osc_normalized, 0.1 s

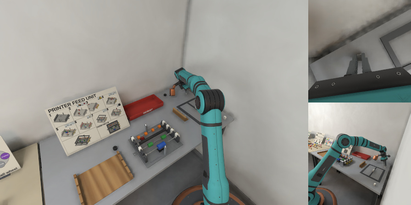R 639 -700 25, -21 -35 -92, -85 52 0, 13. Camera 143 375 793, 51 -61 -61, -78 -63 -1

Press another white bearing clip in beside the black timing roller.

[0.000, 0.000, 0.000, 0.000, 0.000, 0.000, 1.00]
